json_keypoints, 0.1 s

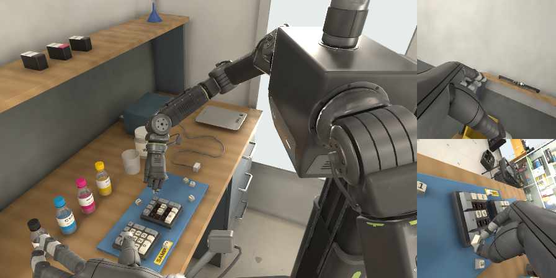R 431 -176 70, 24 3 -97, -18 98 -1, 4, tips 13 28 105, 13 50 106, 5 37 59, -8 34 53, -18 33 48. L 446 282 423, 51 -82 -27, -82 -38 -42, 81, tips 13 10 103, 18 -89 104, 3 -89 105, -11 -90 102, -24 -88 86. Base. Camera 323 513 732, -7 -82 -57, -100 6 3
{"right": {"points": [402.1, -180.6, 186.2, 432.9, -188.1, 69.8, 428.6, -164.9, 69.6], "thumb": [12.6, 27.5, 104.5], "index": [13.2, 50.5, 105.6], "middle": [5.4, 36.9, 59.4], "ring": [-7.9, 33.6, 53.3], "little": [-17.7, 33.0, 47.6]}, "left": {"points": [384.3, 380.4, 455.3, 404.5, 263.4, 402.1, 487.2, 301.6, 444.7], "thumb": [12.6, 10.3, 103.3], "index": [17.8, -89.0, 104.3], "middle": [3.3, -89.5, 105.3], "ring": [-10.6, -90.1, 102.1], "little": [-23.6, -87.9, 85.8]}, "base": [0.0, 0.0, 0.000]}

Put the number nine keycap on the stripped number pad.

{"right": {"points": [403.5, -171.5, 187.6, 431.8, -160.9, 71.0, 419.5, -145.2, 71.2], "thumb": [13.2, 30.9, 103.8], "index": [13.8, 46.8, 104.7], "middle": [5.4, 36.9, 59.2], "ring": [-8.0, 33.4, 53.7], "little": [-17.5, 33.0, 47.5]}, "left": {"points": [384.3, 380.8, 455.0, 404.5, 263.7, 402.0, 487.2, 301.9, 444.6]}, "base": [0.1, -0.1, 0.001]}
